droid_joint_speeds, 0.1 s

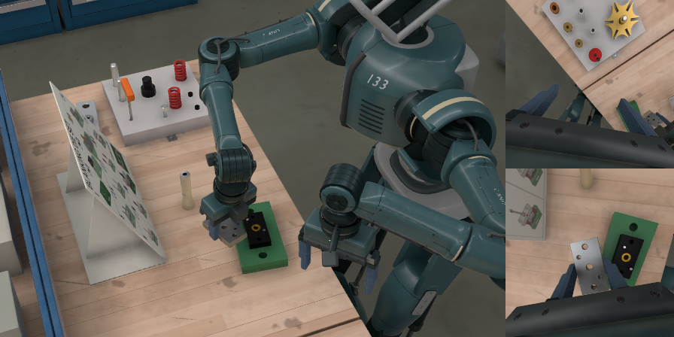R joints 88 0 -97 80 -97 94 -29, 444 38 90, 7 -21 -98, -94 -34 0, 48. L joints 102 82 -81 121 -76 107 -98, 338 360 244, -1 -2 -100, 66 -75 1, 110. Torso joints 429. Base. Camera 769 1204 1343, -24 -70 -67, -94 34 -3

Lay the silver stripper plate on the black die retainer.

[-0.07, 0.11, 0.05, 0.50, 0.21, 0.22, 1.52, 0.66, 0.00, 0.00, 0.00, 0.00, 0.00, 0.00, 0.01, 0.00, 0.000, 0.000, 0.000, 0.00]
